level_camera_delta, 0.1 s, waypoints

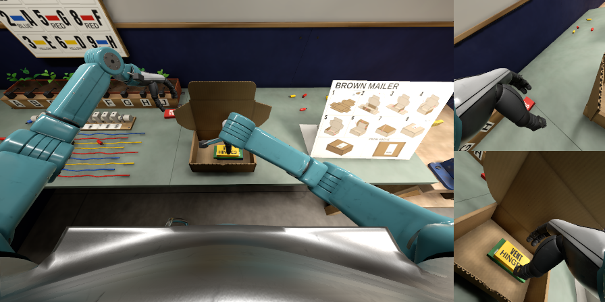R 5 465 338, -1 100 2, -2 -2 100, 63, tips 15 7 125, 21 86 126, 4 85 126. L -233 401 494, 26 96 -13, -33 -4 -94, 72, tips 15 -3 124, 21 -90 125, 4 -90 125. Base. Head 0 57. Camera 566, 0 84 54, 100 0 0

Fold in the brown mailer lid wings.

R506410488517498509499t500501500i500500500m499500500 L500501501501500500501t500499500i500501500m500501500 B500500500 E503500
